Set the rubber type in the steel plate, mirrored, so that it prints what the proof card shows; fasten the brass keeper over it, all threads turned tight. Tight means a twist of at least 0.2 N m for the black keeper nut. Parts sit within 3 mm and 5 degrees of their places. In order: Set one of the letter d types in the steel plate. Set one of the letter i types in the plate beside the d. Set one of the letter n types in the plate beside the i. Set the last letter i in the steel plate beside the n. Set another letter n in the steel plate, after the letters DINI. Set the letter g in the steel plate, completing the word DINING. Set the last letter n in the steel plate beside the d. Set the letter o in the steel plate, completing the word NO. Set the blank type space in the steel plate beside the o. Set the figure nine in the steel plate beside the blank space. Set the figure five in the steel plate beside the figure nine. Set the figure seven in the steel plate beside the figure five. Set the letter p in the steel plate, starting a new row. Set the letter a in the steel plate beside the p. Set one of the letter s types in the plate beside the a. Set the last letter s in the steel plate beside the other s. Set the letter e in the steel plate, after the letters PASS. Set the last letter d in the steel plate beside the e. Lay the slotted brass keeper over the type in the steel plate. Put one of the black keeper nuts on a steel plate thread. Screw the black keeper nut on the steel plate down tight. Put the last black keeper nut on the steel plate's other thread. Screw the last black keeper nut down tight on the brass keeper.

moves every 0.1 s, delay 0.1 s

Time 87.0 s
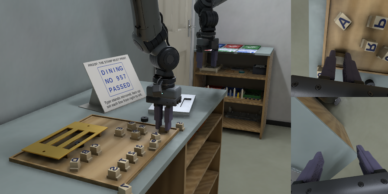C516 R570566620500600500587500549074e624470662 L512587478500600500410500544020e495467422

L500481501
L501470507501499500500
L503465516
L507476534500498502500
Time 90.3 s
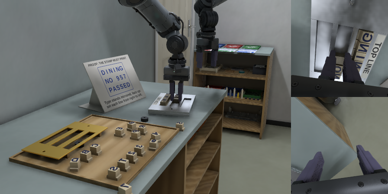C516 R570566620500600500587500549074e624470662 L528586549500600500403500524020e489482496

hold
L500500500500500500510
L500500500500500500509
hold
hold
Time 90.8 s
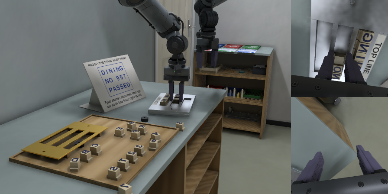C516 R570566620500600500587500549074e624470662 L528586549500600500403500524030e489482496

L499494499
L499485499
L497480490500504500500
L493480472500511500500e485482478
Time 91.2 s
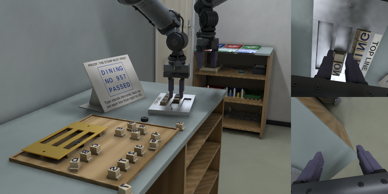C516 R570566620500600500587500549074e624470662 L528582548500600500403500525029e488481495

L488486454500517500500e482479464
L485494444500522500500e483480452
L485499439500527500500e487481445
L486500438500530500500e492481442
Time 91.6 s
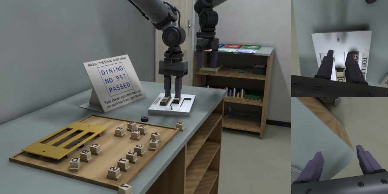C516 R570566620500600500587500549074e624470662 L523577527500600500414500551029e481473481

L485500438500532500500e500485433
L485500438500533500500e510490423
L485500437499534500500e519490420
L484500437499535500500e523482427
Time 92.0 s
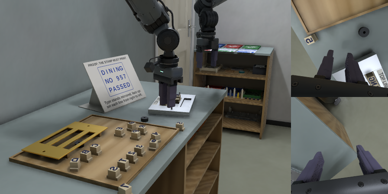C516 R570566620500600500587500549074e624470662 L516577500500600500448500585029e480466451

L484500439500534500500e531479430
L484501439501533500500e544484429
L485501438500531500500e551487435
L485500438500528500500
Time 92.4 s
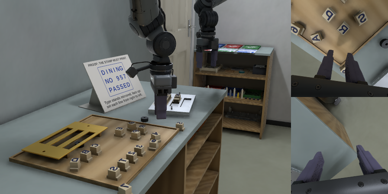C516 R570566620500600500587500549074e624469662 L509577473500600500495500600029e494459419

L486502445500523500500
L488506456500517501500
L492510471500511501500
L496513486500506500500
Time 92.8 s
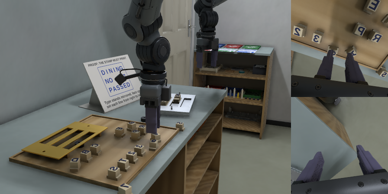C516 R570566619500600500587500549074e624470662 L503578451500600500525500597029e511452402

L499511496500503500500
hold
L500501500
hold
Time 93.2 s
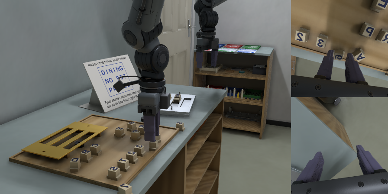C516 R570566620500600500587500549074e624470662 L503582449500600500530500596029e511453402

hold
hold
L501506499500499500500
L501512499500498500500
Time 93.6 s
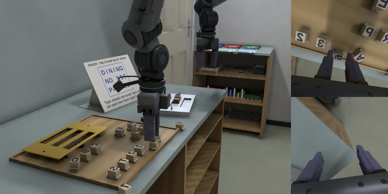C516 R570566620500600500587500549074e624470662 L503582449500600500529500596029e511453402

L501512499
L500508500
L499504500
hold
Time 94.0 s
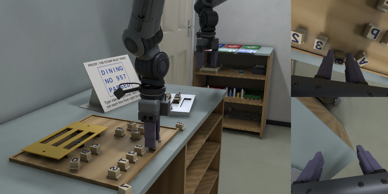C516 R570566620500600500587500549074e624470662 L503587449500600500528500596029e509455404

L500500500
L500500500500500500484
hold
L500500500
hold
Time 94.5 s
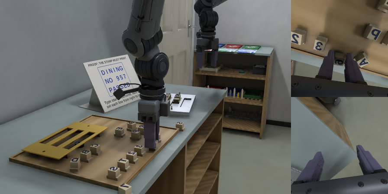C516 R570566620500600500587500549074e624470662 L503587449500600500528500596021e509455404

hold
hold
hold
L500500500500500500490
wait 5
L500490500
L501479502500499500500
L503469510500495500500
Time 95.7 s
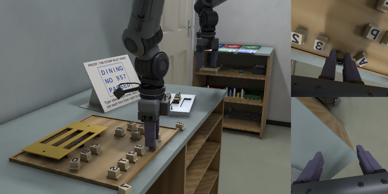C516 R570566620500600500587500549074e624470662 L503585449500600500528500596020e510454403

L506466524500490499500
L511478543501483499500
L515493558502477500500
L517500565503471500500
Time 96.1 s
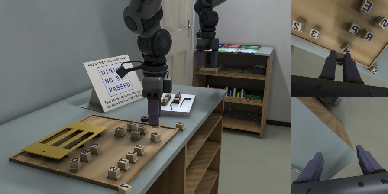C516 R570566619500600500587500549074e624470662 L506573459500600501513499599020e510452403

L517500565503468500500
L516500564503465500500
L516500564503463501500
L516500564503463501500e473533566
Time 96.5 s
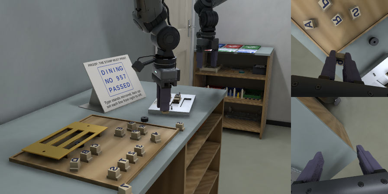C516 R570566619500600500587500549074e624470662 L513573487498600505467495594020e495465421

L515500564503463502500e478532574
L515500564502464502500
L516500564502466502500e495529583
L516500563501470502500e496513591
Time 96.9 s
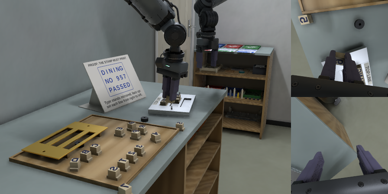C516 R570566620500600500587500549074e624470662 L520573515492599507423490563020e486479452

L515502558501474502500e498495593
L511511544500481502500e503493570
L507520528500488501500e510504538
L504522513501494500500e509510513
